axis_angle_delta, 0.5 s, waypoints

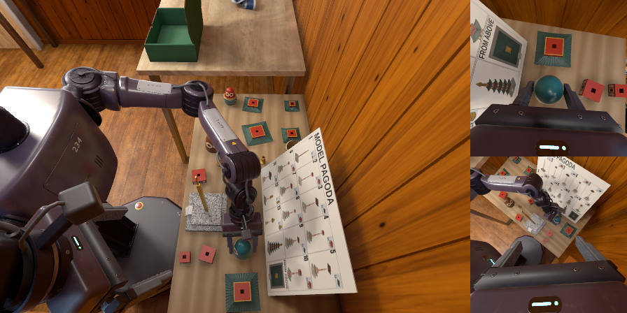R 381 -184 468, 30 35 -89, 73 -68 -2, 110. L 530 -100 57, 7 -50 -87, -99 -13 0, 60. Base. Camera 528 -243 819, -5 52 -85, 100 8 -1

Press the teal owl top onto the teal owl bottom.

right position: 0.0 0.1 0.0; rotation: -0.99 0.14 -0.02 0.1
left position: 1.2 12.6 2.8; rotation: 0.00 0.00 1.00 33.3; gripper: 4.4
base: 0.0 0.0 0.0
